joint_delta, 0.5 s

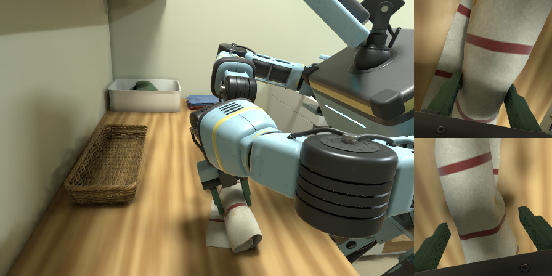R joints 135 25 -98 115 94 -83 0, 439 -65 71, 7 -1 -100, 100 -1 7, 92. L joints 126 22 -96 97 109 -90 -16, 444 65 41, -31 1 -95, -95 1 31, 55. Torso joints 303. Base. Camera 596 616 429, -13 -92 -37, -99 12 5

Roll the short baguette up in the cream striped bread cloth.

R511479433646238497705490 L447445508314650374401495 B500500500
